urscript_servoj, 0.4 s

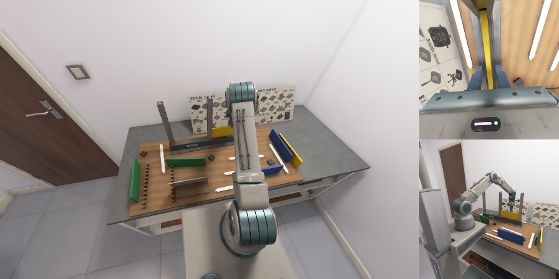R joints 7 54 -12 73 12 54 68, 670 -156 190, -1 0 -100, -100 0 1, 28. Torso joints 607. Base. Head -11 49. Camera 0 135 855, 64 -13 -76, -20 -98 0
servoj([0.1301, 0.9455, -0.2086, 1.2768, 0.2053, 0.9450, 1.1938])
rq_move(191)
set_torso([0.607])
set_base([0.000, 0.000, 0.0000])
set_head([-0.1992, 0.8588])

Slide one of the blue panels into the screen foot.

servoj([0.1478, 0.8273, -0.2194, 1.3929, 0.1947, 0.9495, 1.1554])
set_head([-0.1967, 0.8589])
